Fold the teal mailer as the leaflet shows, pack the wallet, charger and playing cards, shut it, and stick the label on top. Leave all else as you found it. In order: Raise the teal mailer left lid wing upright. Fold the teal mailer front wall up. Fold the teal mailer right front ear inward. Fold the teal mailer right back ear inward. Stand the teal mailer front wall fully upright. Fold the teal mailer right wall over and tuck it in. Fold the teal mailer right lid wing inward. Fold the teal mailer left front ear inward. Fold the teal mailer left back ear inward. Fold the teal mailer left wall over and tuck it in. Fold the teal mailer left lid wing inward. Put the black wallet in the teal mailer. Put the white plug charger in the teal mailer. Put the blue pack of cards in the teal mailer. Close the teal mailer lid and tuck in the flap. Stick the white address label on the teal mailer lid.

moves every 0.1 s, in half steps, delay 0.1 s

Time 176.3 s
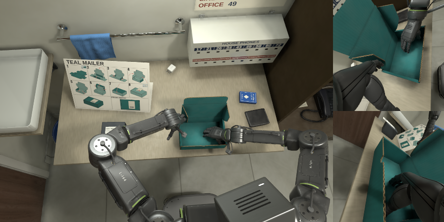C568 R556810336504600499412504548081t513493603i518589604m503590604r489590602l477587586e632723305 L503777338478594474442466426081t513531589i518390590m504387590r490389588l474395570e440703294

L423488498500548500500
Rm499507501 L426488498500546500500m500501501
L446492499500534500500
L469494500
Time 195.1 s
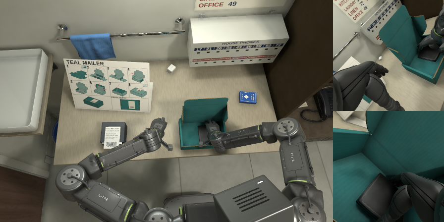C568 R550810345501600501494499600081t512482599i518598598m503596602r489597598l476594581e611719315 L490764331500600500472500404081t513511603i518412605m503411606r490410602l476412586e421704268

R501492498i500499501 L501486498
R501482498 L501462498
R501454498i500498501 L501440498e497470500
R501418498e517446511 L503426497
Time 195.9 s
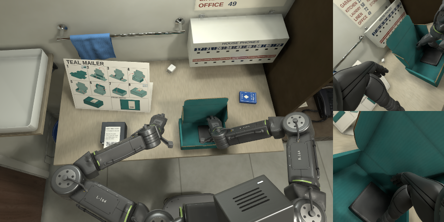C568 R550787345501600501494499600081t513482599i518596600m503596601r489597598l476594581e616706317 L490751331500600500472500404081t513511603i518412605m503411606r490410602l476412586e420698268

R531360492500484500500
R543364489498480499500e576402472
R554366485498478499500e583402460
R563370485498476499500e592406447 Le500508503
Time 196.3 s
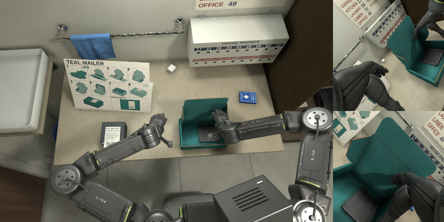C568 R556766343501600501484499599081t513482599i518596600m503596601r489597598l476594581e627691314 L490751331500600500472500404081t513511603i518412605m503411606r490410602l476412586e420697268

R568372481497476500500e595416433
R572376482497476500500e597426422
R574376481497478500500e597436412
R575378482498478499500e592446405
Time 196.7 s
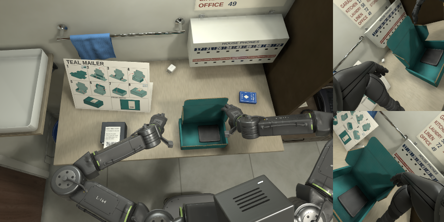C568 R567748341501600500472500596081t513482599i518596600m503596601r489597598l476594581e641679303 L490751331500600500472500404081t513511603i518412605m503411606r490410602l476412586e420698267

R576378481498478499500e586458400
R576378481498476499500e585472396
R564396483499480502500e566484412
R542430488499486502500
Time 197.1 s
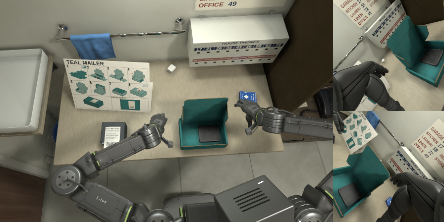C568 R577732339501600500462500593081t513482599i518596600m503596601r489597598l476594581e654673288 L490751331500600500472500404081t513511603i518412605m503411606r490410602l476412586e420698267

hold
hold
hold
hold
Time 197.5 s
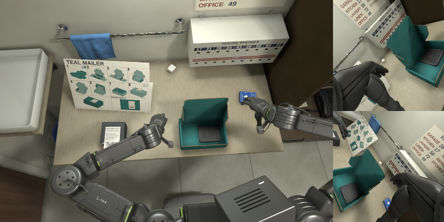C568 R579728338501600499459501591081t513482599i518596600m503596601r489597598l476594581e657673284 L490751331500600500472500404081t513511603i518412605m503411606r490410602l476412586e420698268

hold
B502502501
B506507505
R500500500 B513514511
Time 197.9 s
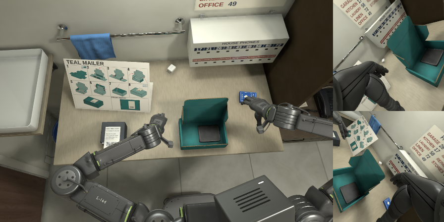C568 R579727338500600500459501591081t513482599i518596600m503596601r489597598l476594581e655673286 L489751331500600500473500404081t513511603i518412605m503411606r490410602l476412586e419698268

B520522517
B527530523
B532538528
B537544532
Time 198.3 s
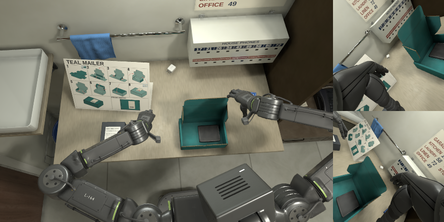C568 R555728352501600499452501588081t513482599i518596600m503596601r489597598l476594581e639673302 L466751338500600500480500402081t513511603i518412605m503411606r490410602l476412586e404698269

B541548535
B544551538
B546554540
B547555541
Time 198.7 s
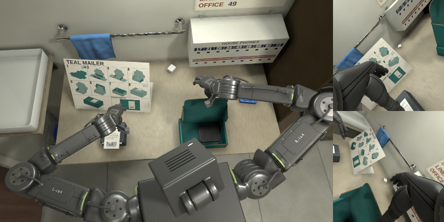C568 R518728368501600499443501582081t513482599i518596600m503596601r489597598l476594581e608673326 L432751345500600500490500400081t513511603i518412605m503411606r490410602l476412586e378698270

B547555541
B546554540
B544551538
B540547535
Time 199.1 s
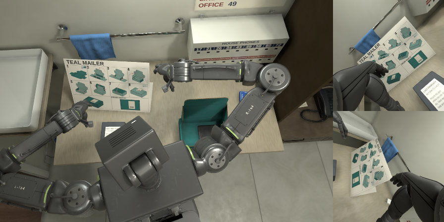C568 R478728381501600500434501575081t513482599i518596600m503596601r489597598l476594581e573673350 L395751348500600500501500400081t513511603i518412605m503411606r490410602l476412586e350698267

B536542531
B531536526
B526529522
B519522517
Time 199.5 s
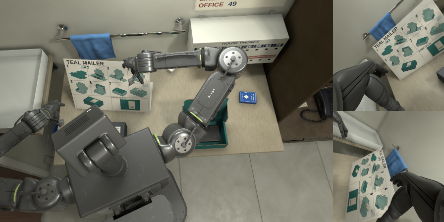C568 R454728386501600500430501571081t513482599i518596600m503596601r489597598l476594581e546673363 L373751348500600500508500400081t513511603i518412605m503411606r490410602l476412586e331698263

B512514511
hold
hold
hold
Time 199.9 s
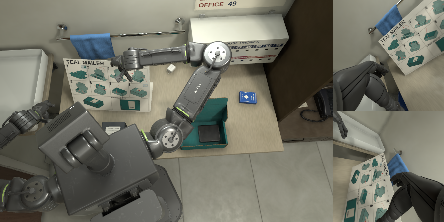C568 R447728387501600500428501570081t513482599i518596600m503596601r489597598l476594581e540673366 L367751347500600500510500401081t513511603i518412605m503411606r490410602l476412586e326698262

hold
hold
hold
hold
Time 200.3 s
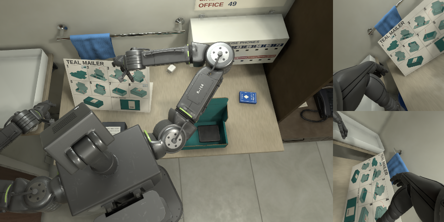C568 R448728387501600500428501570081t513482599i518596600m503596601r489597598l476594581e540673366 L367751348500600500510500401081t513511603i518412605m503411606r490410602l476412586e326698262

hold
hold
hold
hold
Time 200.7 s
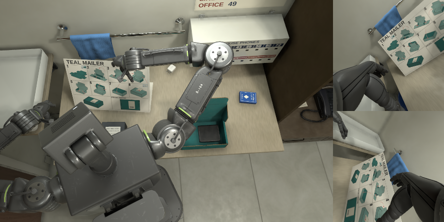C568 R448728387501600500428501570081t513482599i518596600m503596601r489597598l476594581e540673366 L368751347500600500510500401081t513511603i518412605m503411606r490410602l476412586e326698262

hold
R537510512501504498500t500503502i500499501m500498502r500498501l500493505
R573522525504506495500t500508504i500493504m500492504r500493504l501489507
R607534537507510495500t500511505i500489506m500488504r500489504l501487507
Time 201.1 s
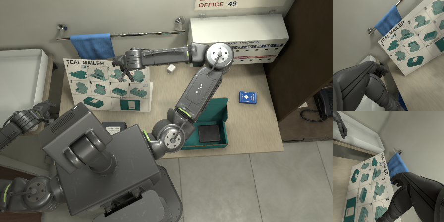C568 R453729390502600501429501571081t513487602i518592602m503591604r489593600l477586587e543675365 L367751347500600500510500401081t513511603i518412605m503411606r490410602l476412586e326698262

R620538541508510494500t500512503i500488504m500488502r500489503
R624540542508512494500t500511502i500490502m500489501r500490501
R623540543506512492500i500494500m500495500r500495500l500498501
R623540543506512492500t499505500i500496500m500496500r500495500
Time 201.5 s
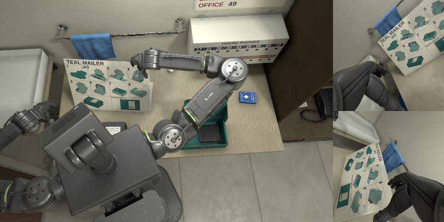C568 R470735396504600504433500574069t513499605i518580605m503580606r490581602l477580590e556687355 L368751347500600500510500401081t513511603i518412605m503411606r490410602l476412586e326698262

R619542545506512492500t500501500i500499500m500500499r500496500
R607552553508512491500t500508501i500496501m500498500
R592566562508514491500t500501500i500499500m500499500
R573580572508514491500t500507500i500496500m500498500
